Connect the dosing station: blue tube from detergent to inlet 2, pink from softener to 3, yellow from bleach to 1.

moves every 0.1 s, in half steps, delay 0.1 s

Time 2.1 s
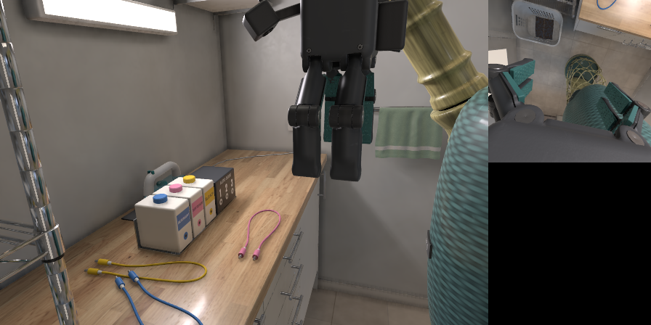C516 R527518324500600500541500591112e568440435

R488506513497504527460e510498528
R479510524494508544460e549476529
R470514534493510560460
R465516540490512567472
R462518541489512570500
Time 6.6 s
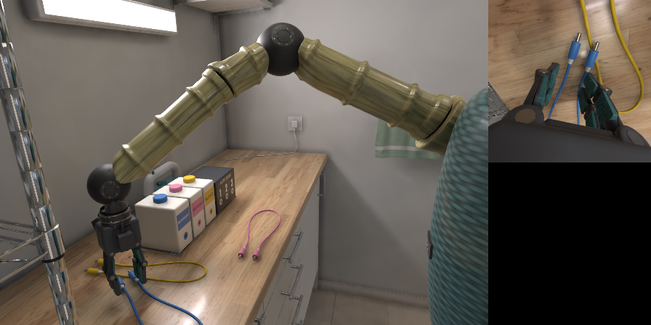C516 R431609408501600500577499564046e525488445

hold
hold
R487504511501500502476
R472514523501502502500
R468530524
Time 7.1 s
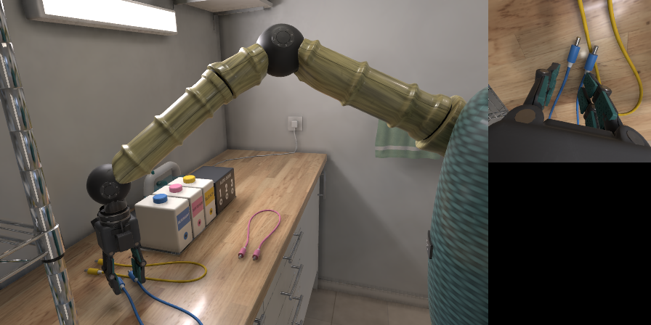C516 R428610411500600500578500563027e524490446

R474540518500502500500
R486530509500502500500
R497516503
hold
hold
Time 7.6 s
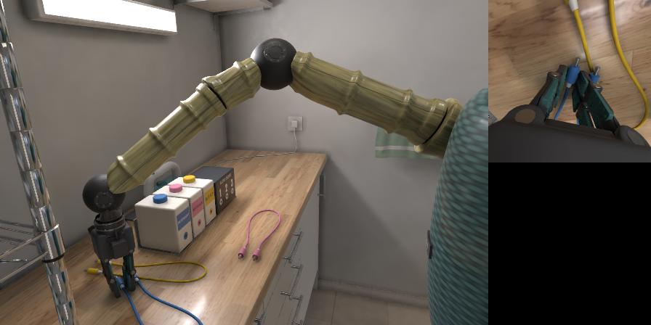C516 R425616413500600500578500562022e521496445

R500504500500500500490
R500504500500500500490
R500504500500500500490
R502504499500500500485
hold
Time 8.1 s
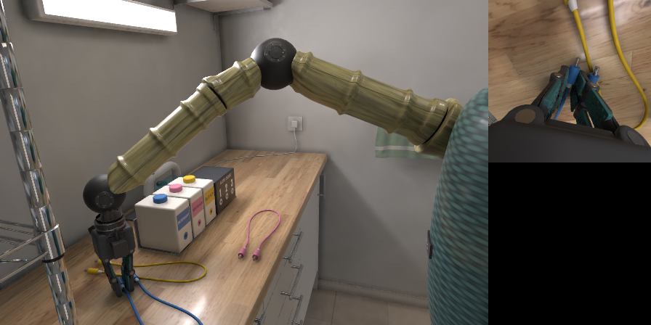C516 R425616413500600500578500562015e521496445

hold
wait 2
R499484498
R504460499e512480509
R516428498500494500500
R538414499500484500500
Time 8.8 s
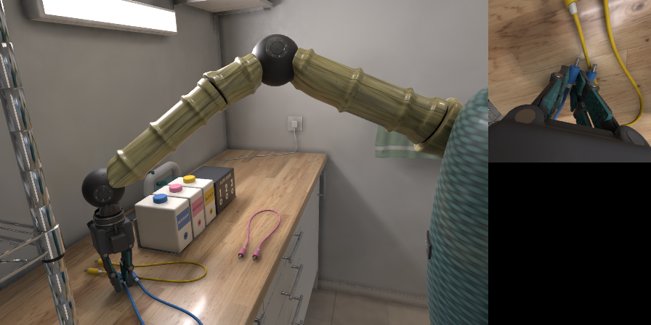C516 R426609413500600500577500564014e524491447

R570432494500472500500
R601466492499462498500e553434543
R615488489499456498500e555442546
R619496488499456498500e553448541
R621498489499460498500e553450536
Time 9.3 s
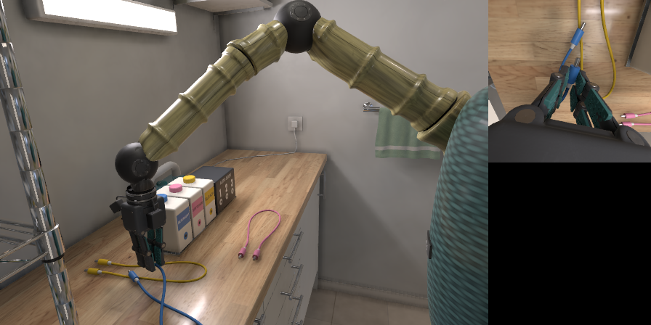C516 R451599411499600500552500585014e539473456

R618498498500466500500e554454538
R602500536502476499500e555464553
R580502576501484497500
R550504605499492498500
R527508618e547506579
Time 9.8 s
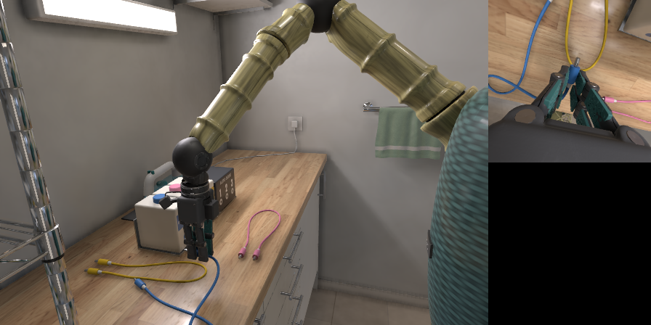C516 R475600424498600500534500594014e554464471

R508512618e537518576
R494518608e523526564
R481528579
R473532544
R479522518
